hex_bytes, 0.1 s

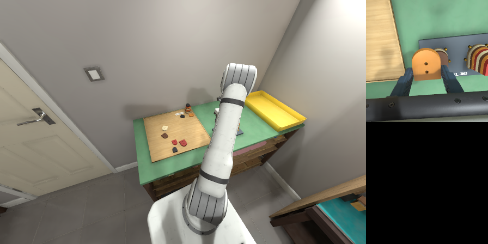R 277 645 653, 0 100 0, 94 0 33, 51. Base. Head -25 45. Camera 1578, 0 71 71, 100 0 0

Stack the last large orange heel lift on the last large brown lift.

7DB84E81D800800800A03800800800800800
